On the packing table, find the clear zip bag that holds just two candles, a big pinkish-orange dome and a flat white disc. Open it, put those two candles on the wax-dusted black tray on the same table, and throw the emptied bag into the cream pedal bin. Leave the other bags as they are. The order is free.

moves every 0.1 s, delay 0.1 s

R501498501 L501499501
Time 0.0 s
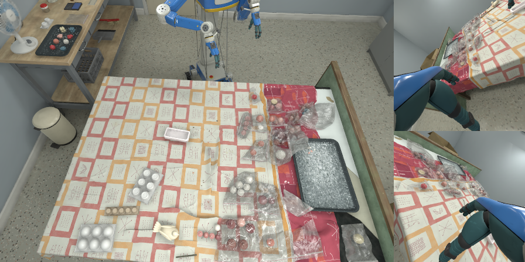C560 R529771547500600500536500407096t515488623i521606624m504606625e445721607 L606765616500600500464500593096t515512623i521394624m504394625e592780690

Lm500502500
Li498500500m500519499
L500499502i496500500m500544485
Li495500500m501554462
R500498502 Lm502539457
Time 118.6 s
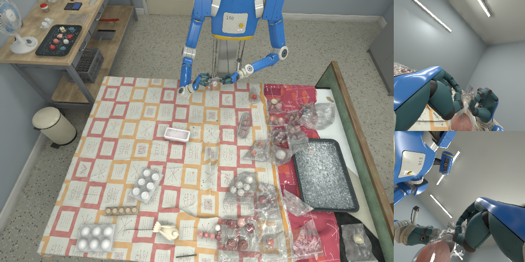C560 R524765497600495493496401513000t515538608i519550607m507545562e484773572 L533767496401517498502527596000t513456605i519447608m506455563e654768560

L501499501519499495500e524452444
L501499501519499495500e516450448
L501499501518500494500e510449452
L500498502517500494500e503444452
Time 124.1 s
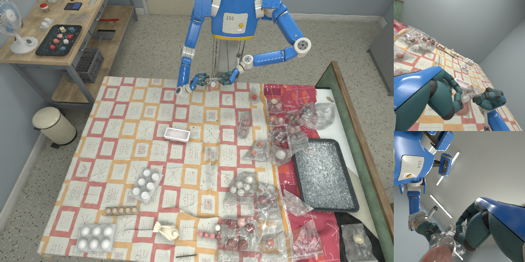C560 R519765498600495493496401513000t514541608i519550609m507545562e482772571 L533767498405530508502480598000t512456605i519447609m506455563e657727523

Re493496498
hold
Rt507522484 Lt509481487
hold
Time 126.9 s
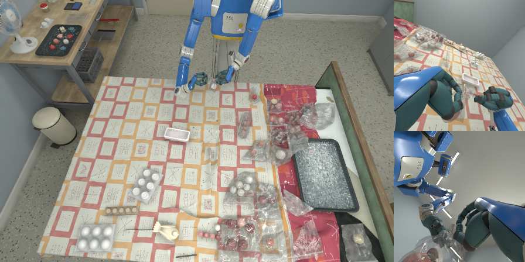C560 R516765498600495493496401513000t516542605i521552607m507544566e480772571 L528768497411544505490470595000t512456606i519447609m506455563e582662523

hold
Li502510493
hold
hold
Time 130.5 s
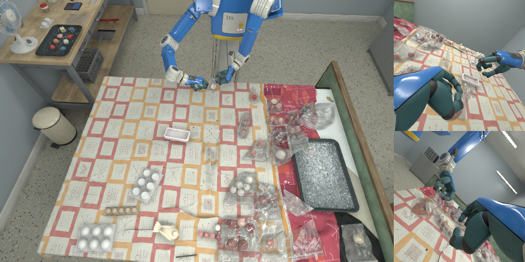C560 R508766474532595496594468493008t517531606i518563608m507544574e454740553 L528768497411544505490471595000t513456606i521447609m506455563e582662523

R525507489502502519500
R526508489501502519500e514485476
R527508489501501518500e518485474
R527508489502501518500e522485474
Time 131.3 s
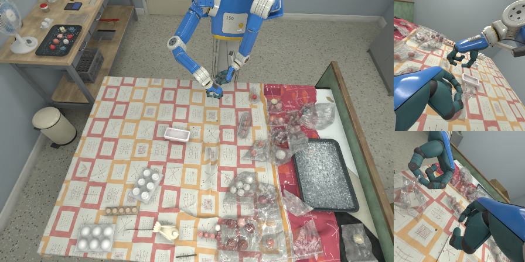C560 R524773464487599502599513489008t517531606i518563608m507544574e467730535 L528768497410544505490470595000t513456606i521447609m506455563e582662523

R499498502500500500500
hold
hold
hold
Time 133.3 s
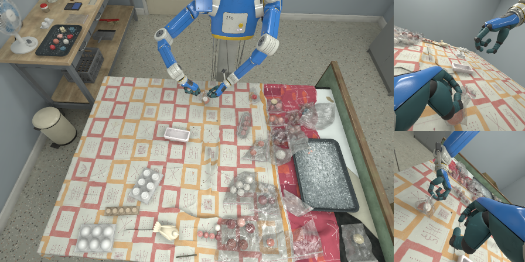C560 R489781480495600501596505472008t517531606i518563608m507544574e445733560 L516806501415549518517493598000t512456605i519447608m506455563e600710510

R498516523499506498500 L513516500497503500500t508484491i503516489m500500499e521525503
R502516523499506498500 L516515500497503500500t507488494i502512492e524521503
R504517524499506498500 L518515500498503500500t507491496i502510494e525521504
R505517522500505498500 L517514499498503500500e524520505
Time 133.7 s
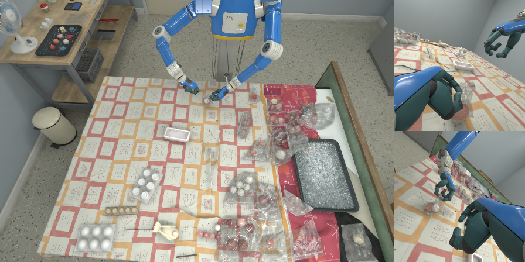C560 R488789489498600500593502464008t517531606i518563608m507544574e441736571 L521813501415549520522497598000t512456605i519447609m507455562e609720510

R505517520500503498500 L516515499498502500500e522520507
R506517519500502499500 L516516499e520522508
R507516518 L515516499500501500500m500500501e519520509
R509515517500501500500 L514517499e518522511
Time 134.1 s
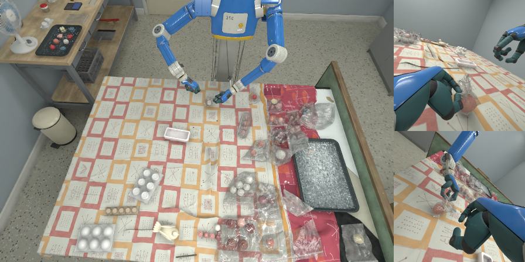C560 R491797498500600500591500459008t517531606i518563608m507544574e439740581 L529821500416550522524499597000t512456605i519447609m507455562e621731514

R509514515 L514517499e516522512
R509515515 L514517499e514521512
R508514514 L513516499
R506509509 L508510500
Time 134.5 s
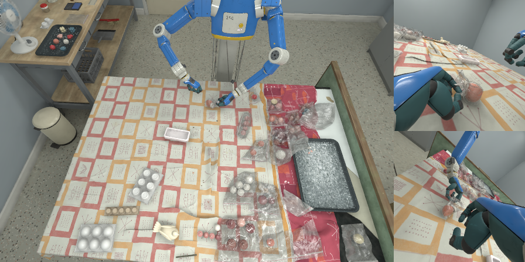C560 R494803503500600500591500459008t517531606i518563608m507544574e439742585 L534828499416550522525499597000t512456605i519447609m507455563e626738517

hold
hold
hold
R501498501
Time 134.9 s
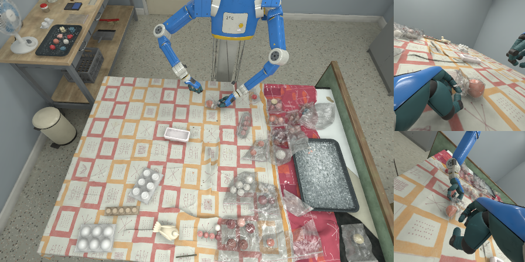C560 R495805505500600500591500459008t517531606i518563608m507544574e440743586 L535830499416550522525499597000t512456605i519447609m507455563e627740519

hold
L501498500
L502498500
hold
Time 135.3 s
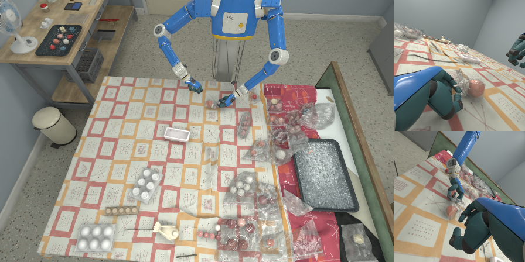C560 R495805505500600500591500459008t517531606i518563608m507544574e440743586 L535829498416550522525499597000t512456605i519447609m507455563e627740519

L501499500
hold
hold
hold
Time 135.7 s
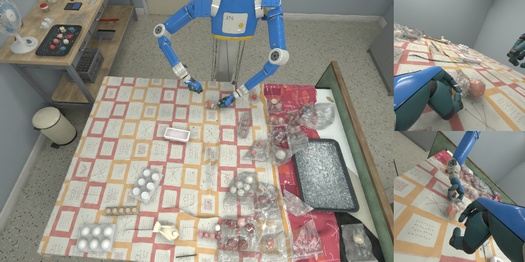C560 R495805505500600500591500459008t517531606i518563608m507544574e440743586 L535829498416550522525499597000t512456605i519447609m507455563e627740519

R505503498501507499500t500496500i499504500
R509508495502514497500
R512511495502518497500
R511511494502518497500
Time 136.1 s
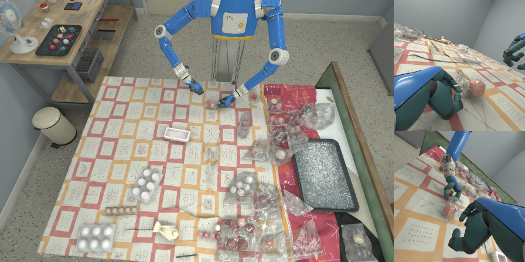C560 R498808503503600502583498445013t517527606i517567608m507544574e442746587 L535830498416550522525499597000t512456605i519447609m507455563e627740519

R512511495503518497500
R511510495503518497500
R512510495502518497500
R511510494502518497500
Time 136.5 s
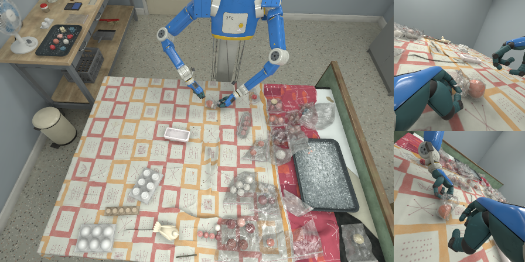C560 R502813500509599505566497425014t517527606i517567608m507544574e446752588 L535830498416550522525499597000t512456605i519447609m507455563e627740519

R511511495502518497500
R511511495502517497500
R511510495503517498500
R511510495503517498500
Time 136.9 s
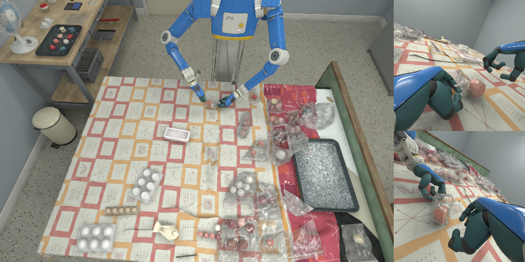C560 R507818498515599506544498410014t517527606i517567608m507544574e452759590 L535829498416550522525499597000t512456605i519447609m507455563e627740519

R512510495502518497500
R511510495502517497500
R507506497501510499500
R503501500500504500500
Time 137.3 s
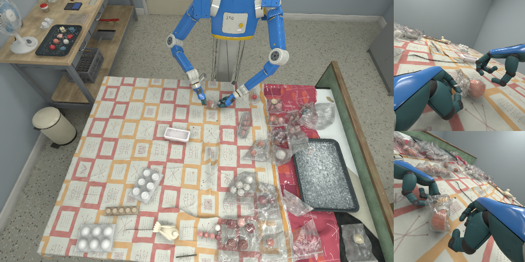C560 R511823495520598505524500403014t517527606i517567608m507544574e460766591 L535829498416550522525499597000t512456605i519447609m507455563e627740519

hold
hold
hold
hold
R502501500500493501500
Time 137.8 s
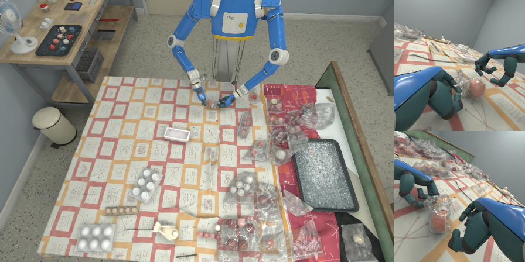C560 R511823495520598505523500403014t517527606i517567608m507544574e460766592 L535829498416550522525499597000t512456605i519447609m507455563e627740519

R502504500499486503500
R502505500498484503500
R502505501498484503500
R502504501499484503500
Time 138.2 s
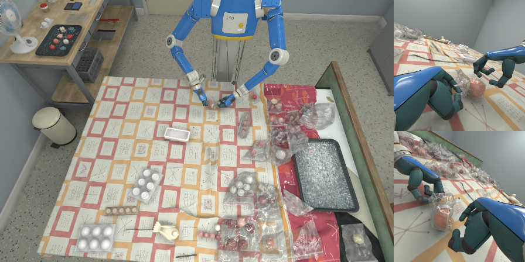C560 R511825495516598506538500407014t517527606i517567608m507544574e457763588 L535830498416550522525499597000t512456605i519447609m507455563e627740519

R502505501499485503500
R503506501499487502500
R503507502499488502500
R503508502499491501500
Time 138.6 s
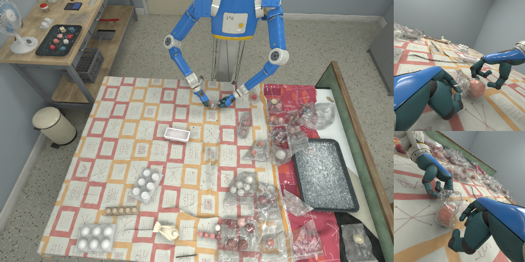C560 R512827496511599507557500418014t517527606i517567608m507544574e455760582 L535830498416550522525499597000t512456605i519447609m507455563e627740519

R503509502499493501500
R503510502499494501500
R503509502499495501500
R503505502
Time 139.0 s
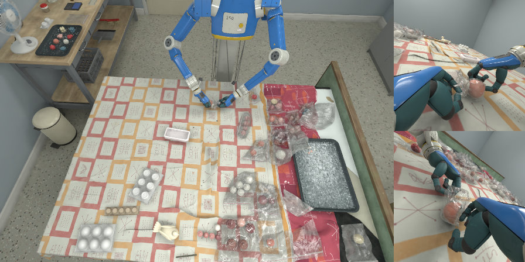C560 R513832496508599507567500426014t517527606i517567608m507544574e456760579 L535830498416550522525499597000t512456605i519447609m507455563e627740519

R501501502500499500500
hold
Ri500500499
R501499501
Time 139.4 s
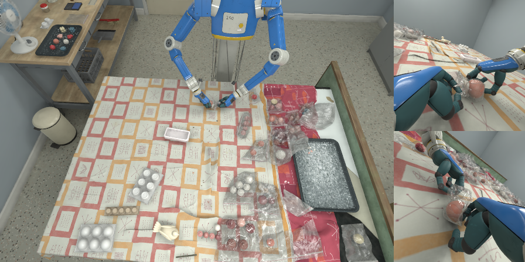C560 R513834496508599507568500427014t517527606i517567608m507544574e457760579 L535830498416550522525499597000t512456605i519447609m507455563e627740519

Rt500505500i501495500
R502498501
R502497501i500495500
Rt500502500i500495500
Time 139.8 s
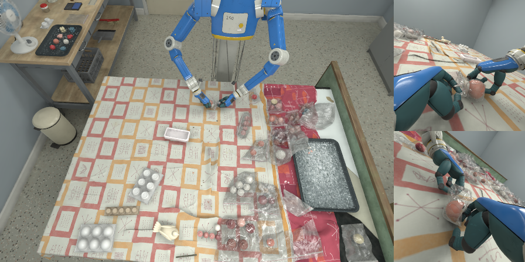C560 R513834496508599507568500427009t517530607i518564608m507544574e457760579 L535830498416550522525499597000t512456605i519447609m507455563e627740519

Ri500495500
Rt500502500i501495500
Rt500503500i501495500
Rt500503500i501495500
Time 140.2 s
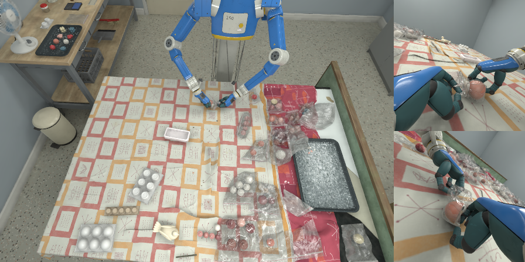C560 R513833496508599507568500427003t517533607i518558608m507544574e457760579 L535830498416550522525499597000t512456605i519447609m507455563e627740519

Rt500503500i500495500
Rt500503500i500495500
Rt500504500i500495499
Ri501495498
